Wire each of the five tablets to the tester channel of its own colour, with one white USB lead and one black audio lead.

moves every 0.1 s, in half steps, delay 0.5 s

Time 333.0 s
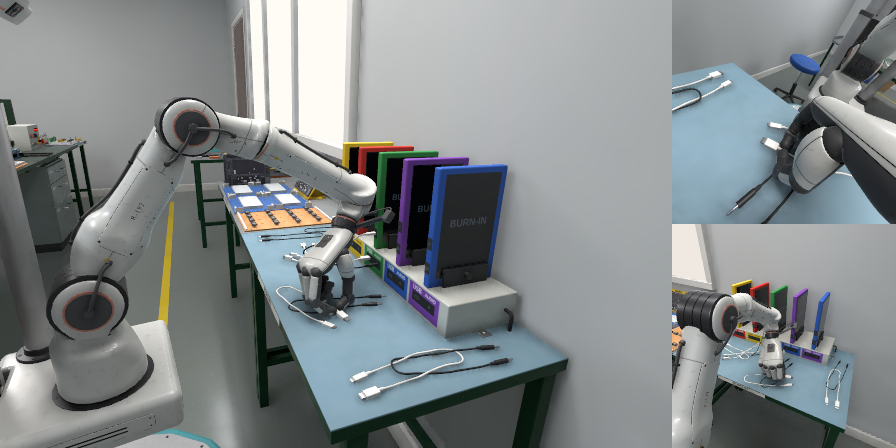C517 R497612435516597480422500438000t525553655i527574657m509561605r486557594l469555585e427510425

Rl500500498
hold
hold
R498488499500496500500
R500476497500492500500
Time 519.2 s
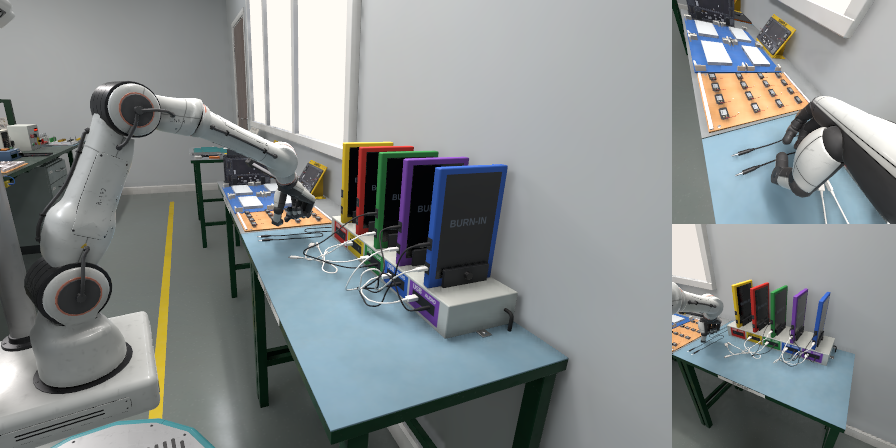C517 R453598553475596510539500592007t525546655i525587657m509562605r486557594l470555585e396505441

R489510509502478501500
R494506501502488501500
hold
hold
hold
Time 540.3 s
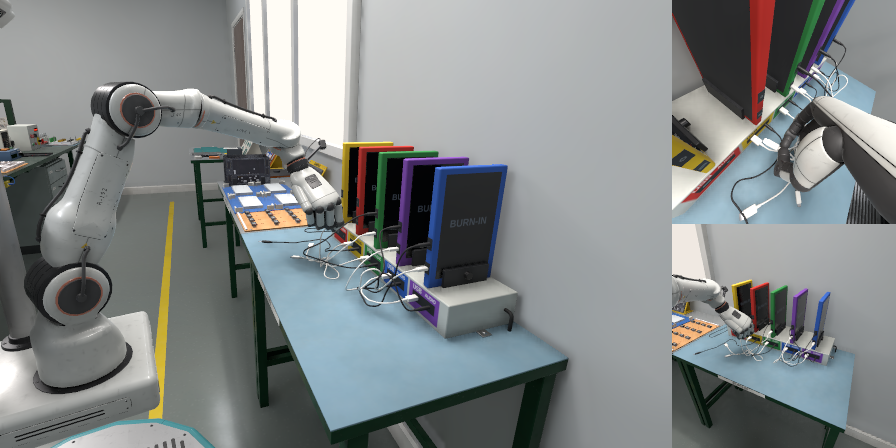C517 R494587511514594531553519417000t524557655i527575657m510564590r486561580l469559573e395505440

hold
Rt502510495i502490495m500501499r500500499
Rt501507497i501493497l500500499
Rt501506497i501494497
R503498500
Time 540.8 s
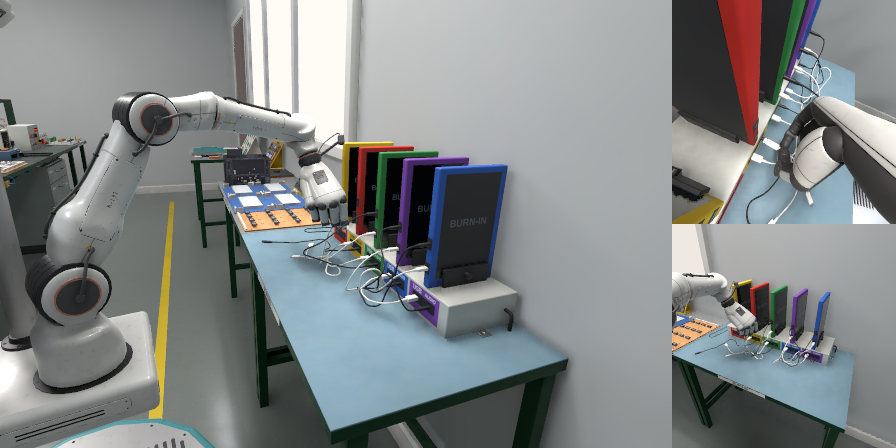C517 R501585510519593530534523409000t524557655i527575657m510564590r486561580l469559573e402509445

R504502501497500498500
R506504502495500497500
R504504501495500497500
R506502499
R507500500498500499500
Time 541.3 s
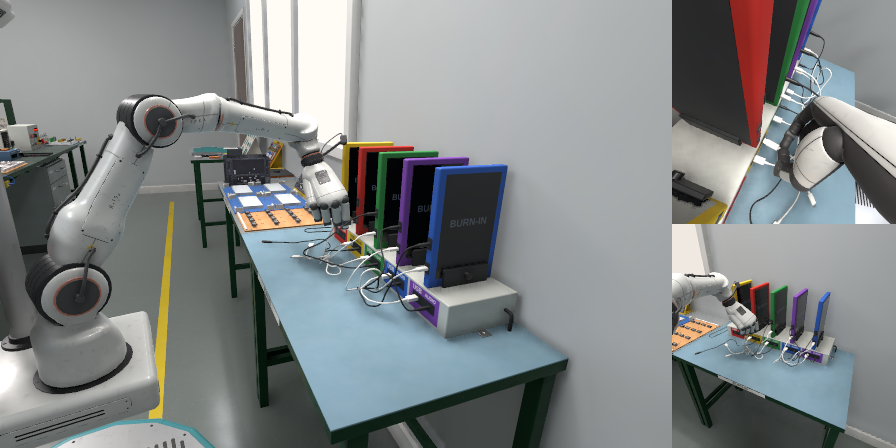C517 R501585510519593530534523409000t524556655i527575657m510565589r486561579l469559572e402509445

hold
R504496501t501507497
R504494501t501508496i501492496
Rt502509495i502491495
R503494500t502511494i502490494
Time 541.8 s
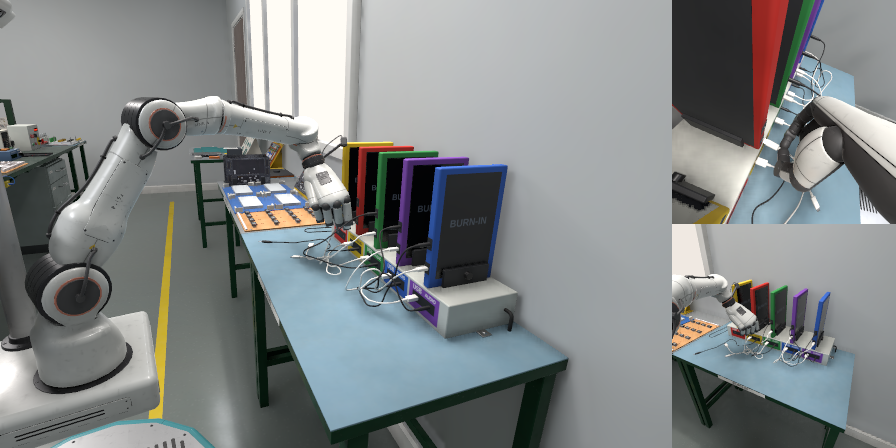C517 R503586511521594527534518408000t524556655i527575657m510565589r486561579l469559572e403511447

R503492500t503512494i502489494
R502492501t503513493i502488493
R503492500
R504492498
R506492495
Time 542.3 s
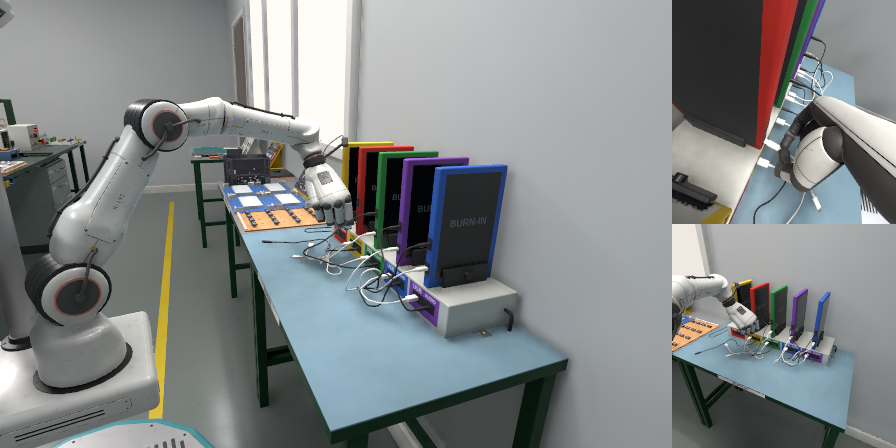C517 R504586511521594526534518408000t523556655i527575657m510565589r486561579l469559572e403511448

R506492495
hold
hold
hold
R504496498
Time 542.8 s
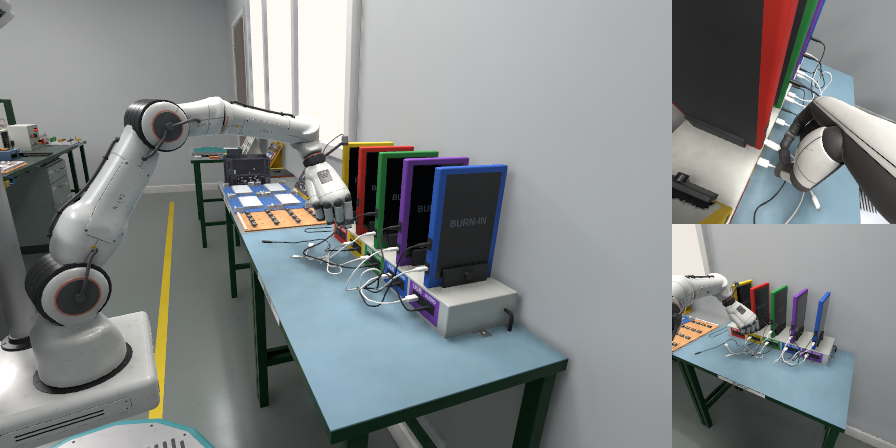C517 R504585511521594526534518408000t523556655i526575657m510565589r486561579l469559572e403511448

R500496497
R495496494501500498500
R495498494502498494500
R496498495504496488500t502509495i502491495
R495498497505494482500t502506497i501494497r499501499
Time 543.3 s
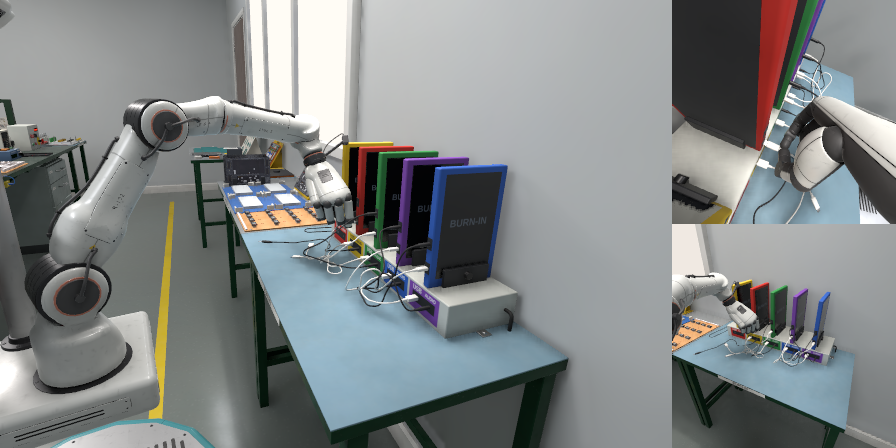C517 R504584511521594527534518408000t523556655i526575657m510565589r486561579l469559572e403511448

R496500495509494477500t502508496i501493496
R496500495511494478500t502509495i502492495
R495500497508494481500t502510495i502491495
R495498497506496485500t502511494i502489494
R497498498504498491500t502513493i502488493
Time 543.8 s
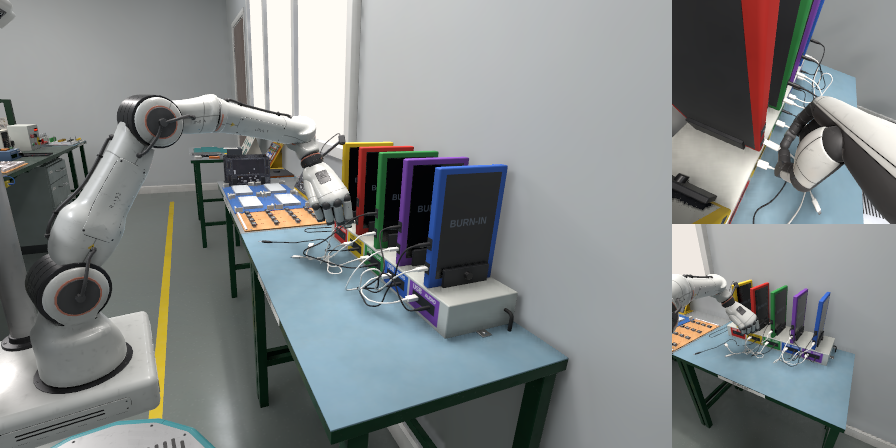C517 R504584510527592529537518409000t523556655i527575657m510565589r486561579l469559572e399508444

hold
R500500497501500498500t502510495i502491495
Rt501506497i500494497
hold
hold
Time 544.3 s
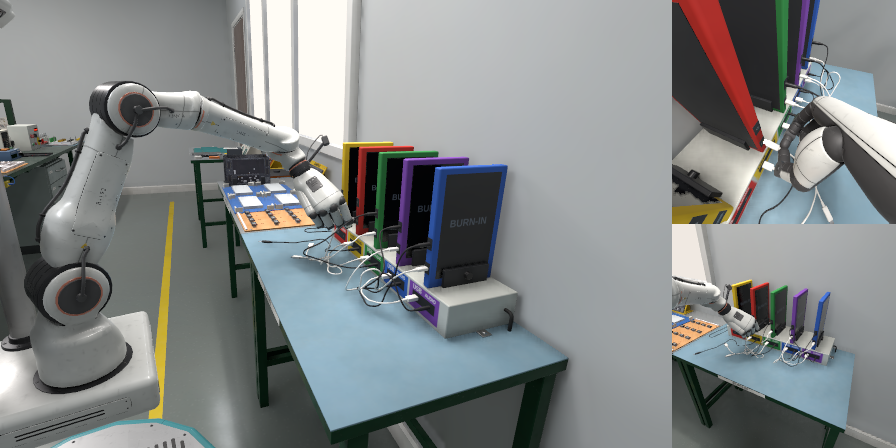C517 R504584510541584537545517412000t523556655i526575657m510565589r485561579l468559572e392503438

hold
hold
R500498497
hold
hold
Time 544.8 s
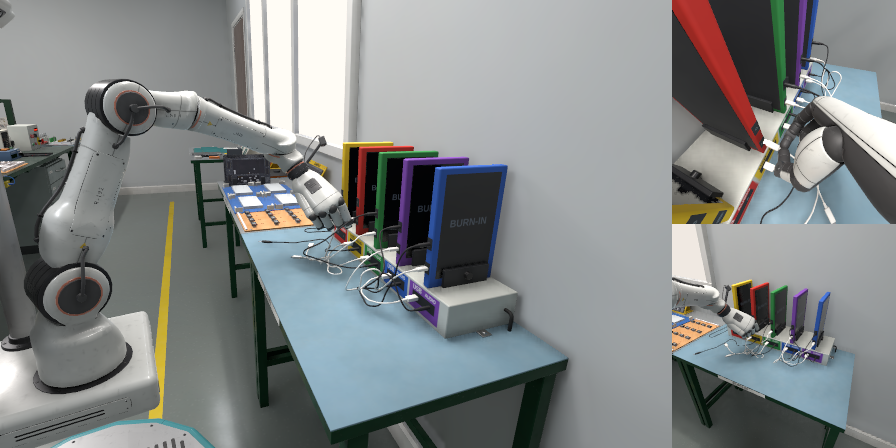C517 R504584510542583538545517413000t523556655i526575657m510565589r485561579l468559572e392503438

R500496497496500509500
R500494497492502521500
R501494498490502525500t502507496
R501496498490502525500t502508496i502492496
R503496500490502525500t502510495i502491495
R503496500493502524500t502511494i502490494
R501498498497500515500t502512494i502489494
R500498497499500504500t502513493i502488493
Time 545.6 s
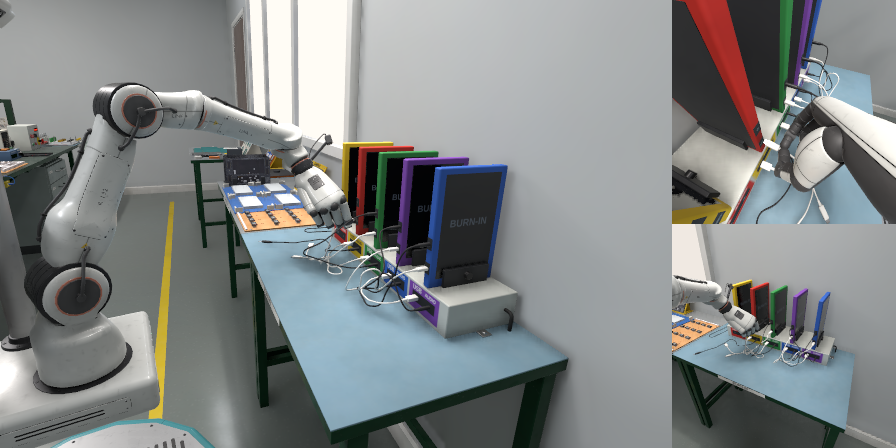C517 R503584510531589533542518411000t523556655i526575657m510565589r485561579l468559572e396505441

Rt502511494i501489494
Rt501508496i500493496
Rt502507497i501494497
R500498500
hold
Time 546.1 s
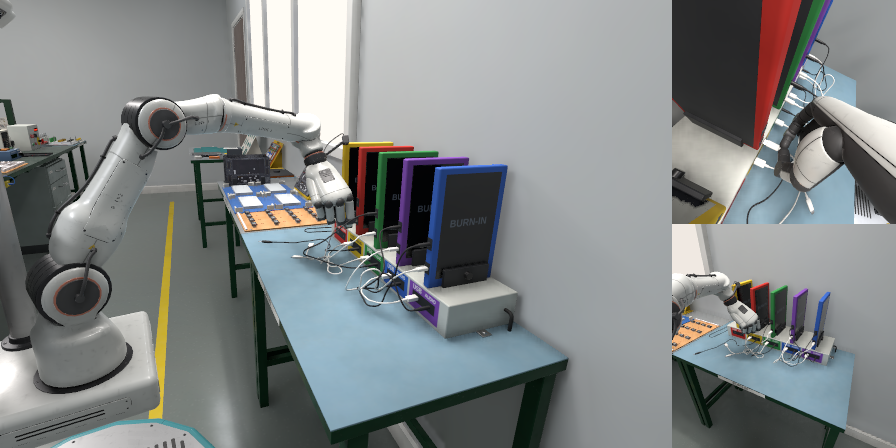C517 R503584509517595527538519409000t524556655i527575657m510565589r485561579l468559572e403510446

R502498501
R502496501
R502498501
R503498500
hold
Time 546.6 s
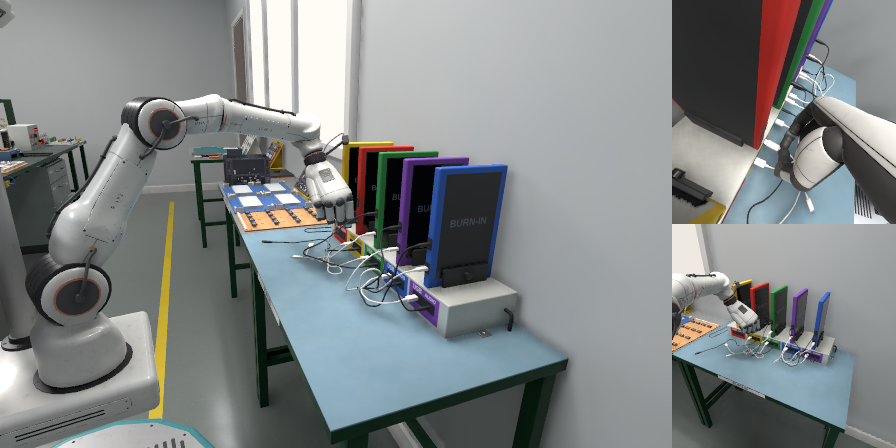C517 R503584510517595527538519409000t523556656i526575657m510565589r485561579l468559572e403510446

R504496498t502508496i502493496
R504496501t502509495i502492495
R504496501t502510495i502491495
R506494499t502511494i501489494
R506494499t503512493i502488493
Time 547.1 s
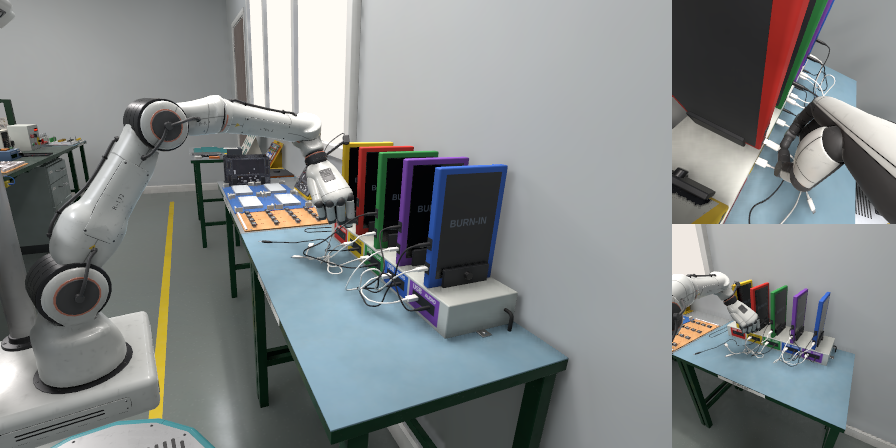C517 R504584510517595527538519409000t523556656i526575657m510565589r485561579l468559572e404511447

Rt503514493i503487493
hold
hold
Ri500486491
Rt502514492i500485490m500499500r500500501l501500501
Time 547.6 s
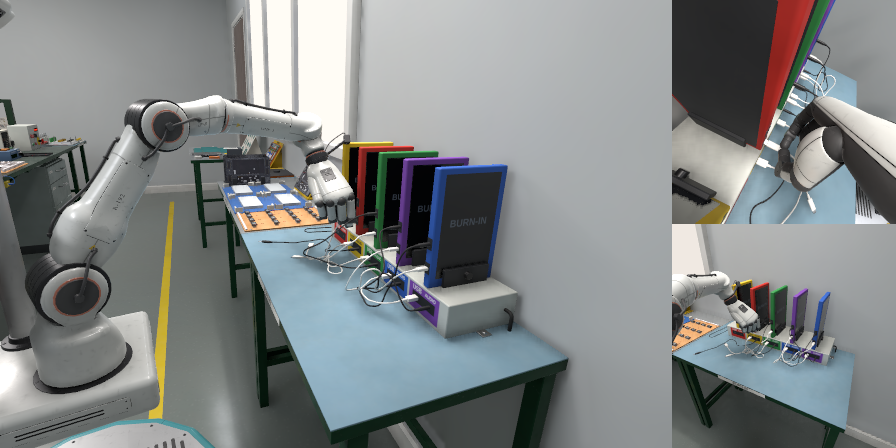C517 R504584511517595527538519409000t523556656i526575658m510565589r485561579l468559572e404511447

R508492503t504521487i502478484m500499501
R507494505t506526484i505474481
R507496505t507526483
R510494507
Rm500501499r500500499
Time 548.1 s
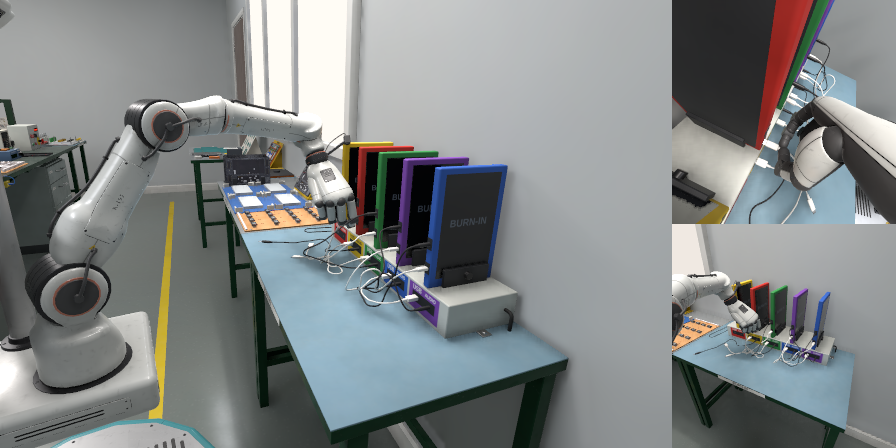C517 R504584510517595527538519409000t523558655i527576659m510564589r485561579l468559572e404511447

hold
hold
R512496504
R513498502
R517498504
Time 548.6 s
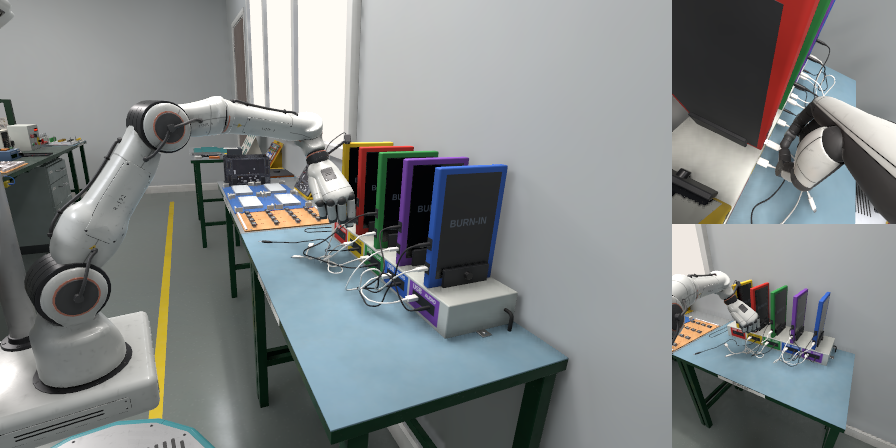C517 R504584511517595527537519409000t522558656i526576658m510564589r486561580l469559572e405512448

R518498505
R521496508
R520496507
R521496505
hold
hold
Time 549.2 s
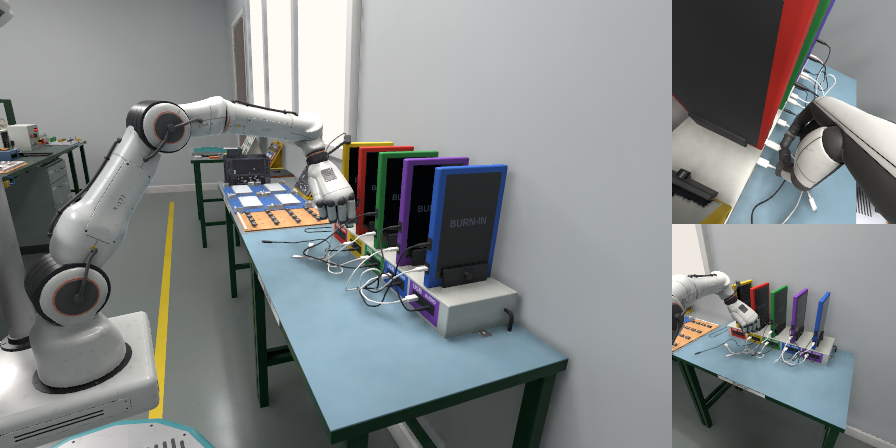C517 R505584511517595527537520409000t522558655i526576658m510564589r486561580l469559572e405512448

hold
R523498506
R524498507
R526498508
hold
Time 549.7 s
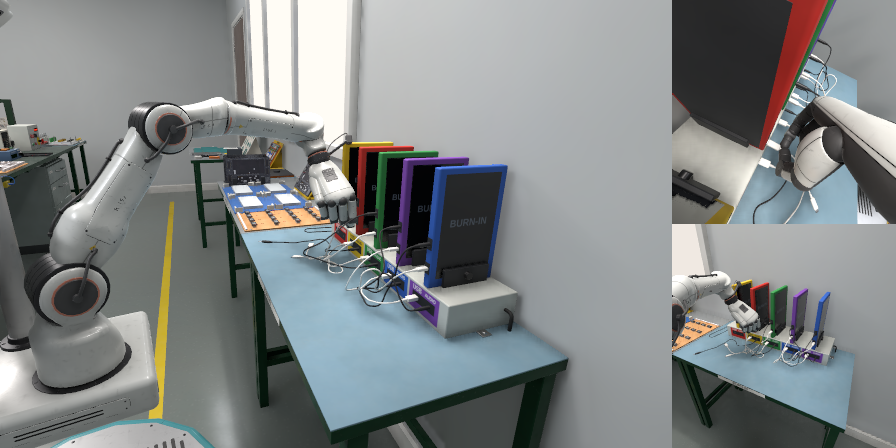C517 R505584511517595527537520409000t522558655i526576658m510564589r486561580l469559572e406513449

hold
hold
R527498507
hold
R528498505
hold
hold
R528496505
R528494505
R528492505
R528490505
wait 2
R528490505
hold
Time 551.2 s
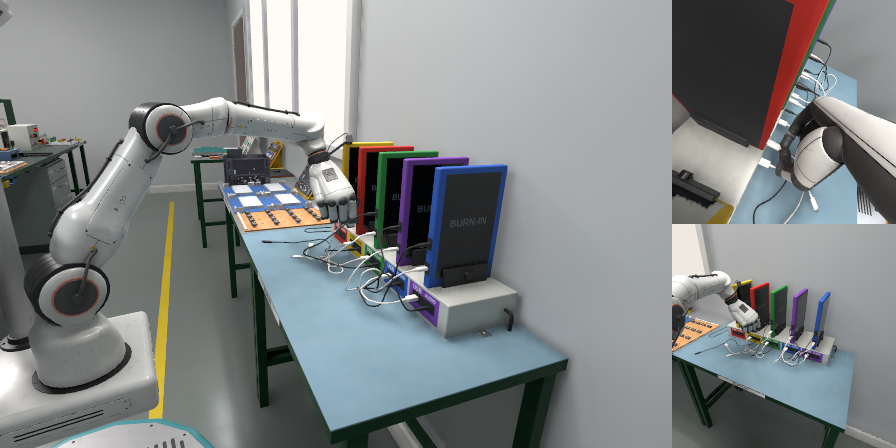C517 R505584511517595527537520409000t522558655i526576658m510564589r486561580l469559572e406513449

R528488505
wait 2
R528486505
R529484504
R529484504
R529484504
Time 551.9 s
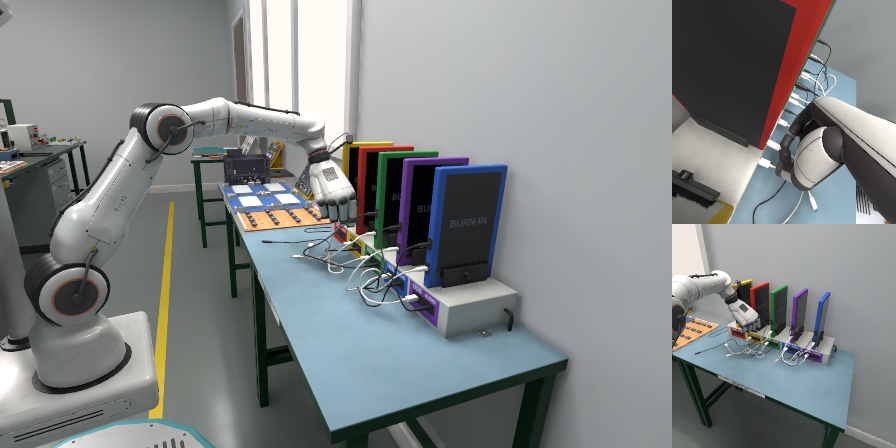C517 R505584512516595527536520409000t522558655i526576658m510564589r486561580l469559572e406513449

hold
hold
hold
R519494501t506524485i506476483m500499502r500500501
R510498497t504512492i503488491m500497505r500497504l500500504
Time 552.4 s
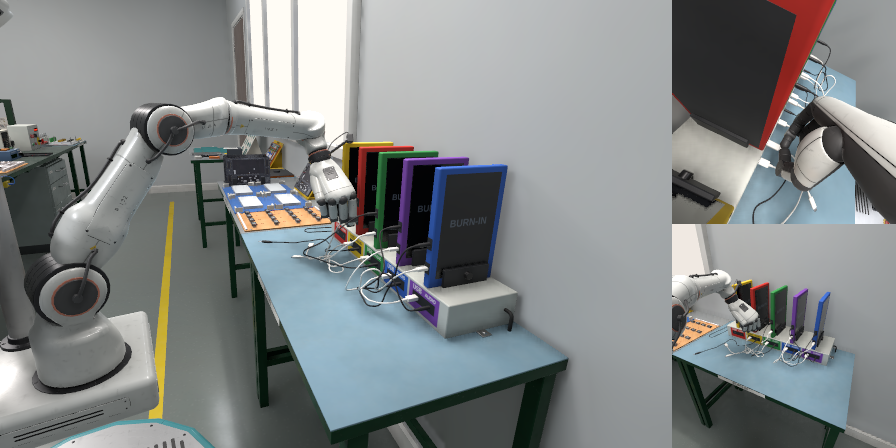C517 R505583511516595527536520409000t522558655i526576658m510564589r486561580l469559572e406513449

R505498493t502497498i500503497m499499509r500495508l501498505
R500496493t502492500i499508499m499499509r500497512l501497510
R497494493t502491500i499509500
R490496493i499508501m500500503l501499505
R489488492i499502500m500500503r500500502
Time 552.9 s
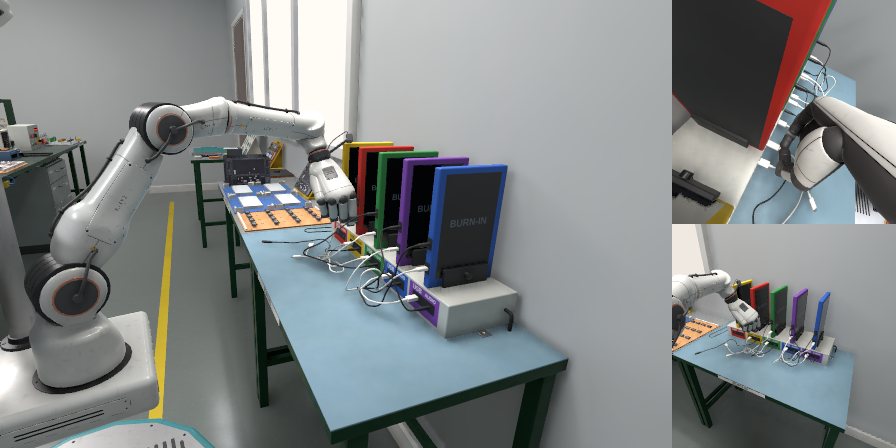C517 R505583511517595527537520409000t522557655i526576658m510563591r486560581l469559573e405513448

R485482490500498500500m500500503r500500501l501499501
R470484484498492499500i500499500m500500503
R449490479497486498500t499501500m500500503
R435492474497476498500m500500503
R432492472494468498500
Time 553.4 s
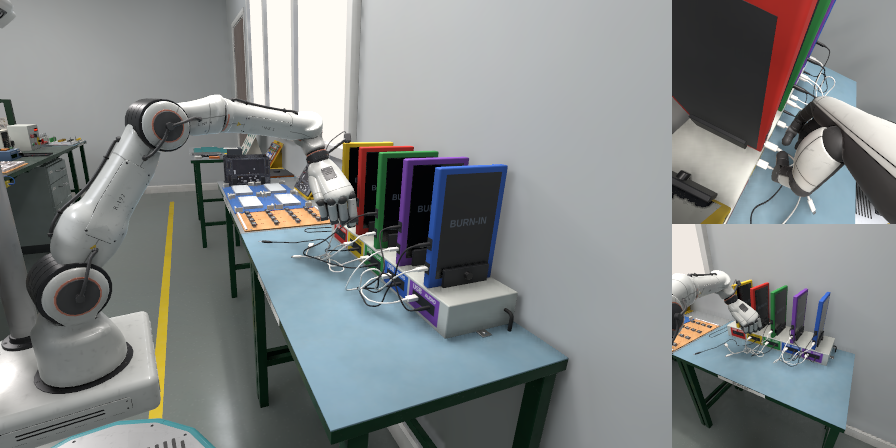C517 R504581510517595527538519410004t525548654i525585657m509562601r486557593l470556584e404511447

R429494472494466498500
R428498476495466497500
R430506488495466497500
R431514500495464497500
R441526517495464497500
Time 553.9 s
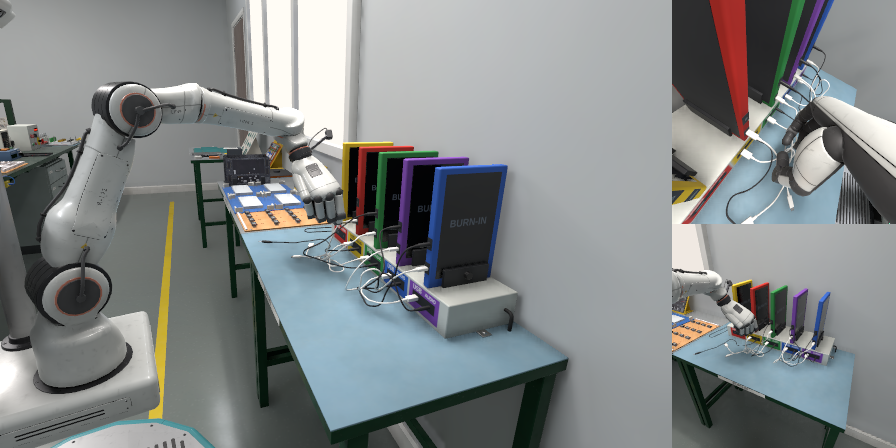C517 R490580505514595527554516417003t524549654i525585657m509561605r486557594l470555584e391502435

R451536531496466495500
R467544543496466495500
R480544549499466494500
R495546553499464494500
R509544553499464494500
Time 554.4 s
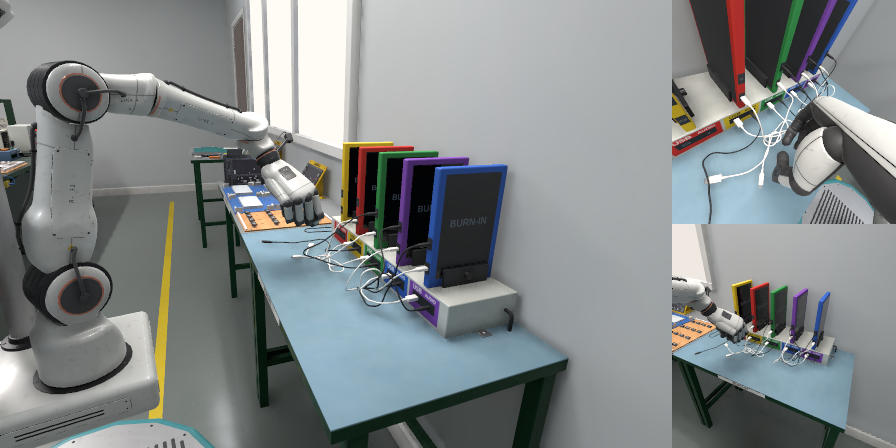C517 R472583503509596527579510440003t524549654i525585657m509561605r486557594l470555584e377497421

R528540551499464494500
R543530543502468494500
R547520531502472494500
R542508517503480495500
R527502507502488497500
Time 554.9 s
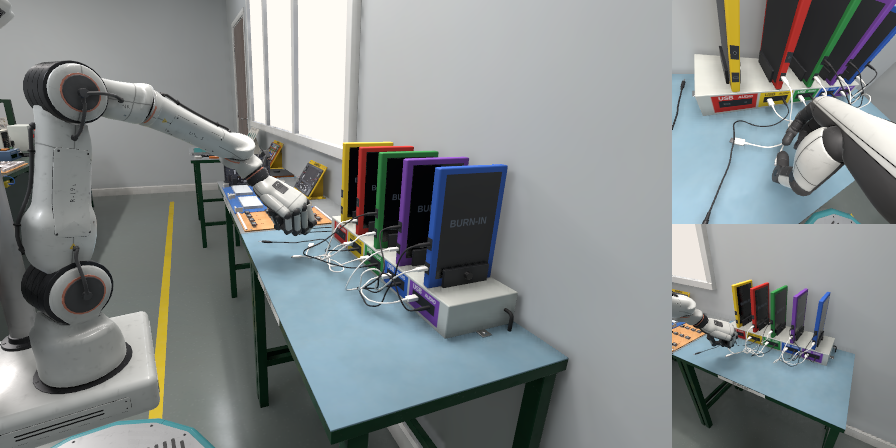C517 R467596517505596526595503469003t524549654i525585657m509561605r486557594l470555584e378497425

hold
hold
hold
hold
hold
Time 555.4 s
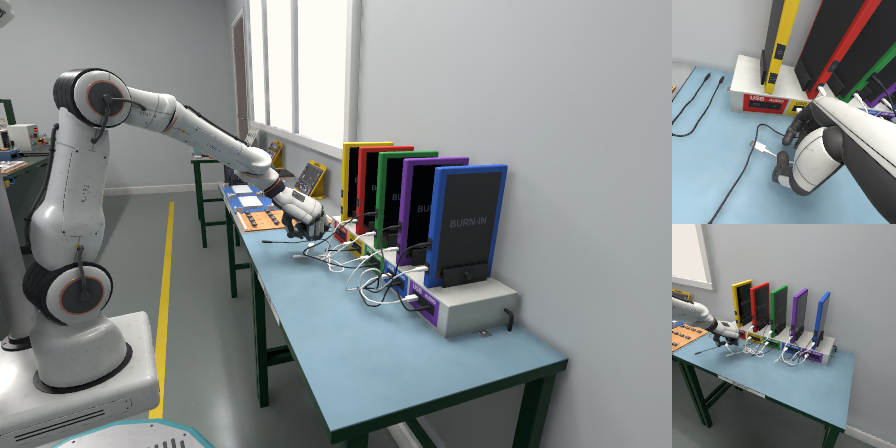C517 R477602525502597526600500492003t524549654i525585657m509561605r486557594l470555584e384499431

R501508520500506500500
R502520538500510500500
R501536530500512500500
R500542510500510500500
R498536499
R500522497
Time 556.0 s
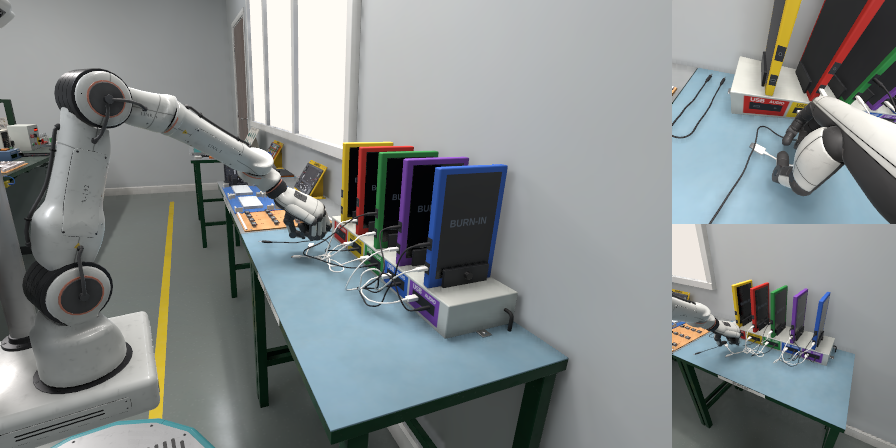C517 R477602527503596527600499490003t524549654i525585657m509561605r486557594l470555584e385500432

R500508497
hold
hold
R500498497
R500500497
